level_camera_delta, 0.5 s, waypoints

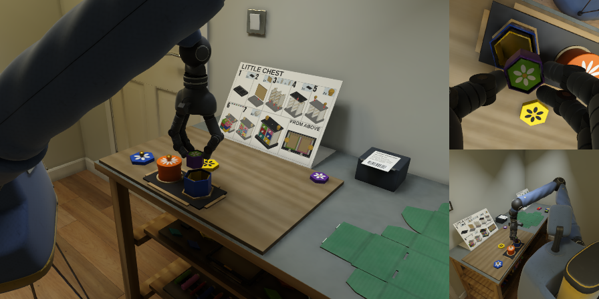R -69 412 870, 0 100 0, -91 -1 41, 35, tips 0 -30 177, 15 29 178, -15 26 177. Base. Camera 545, 1 42 91, 100 -2 0

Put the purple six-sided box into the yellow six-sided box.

R508509484502497502485t500502499i500496499m500501500 B500500500
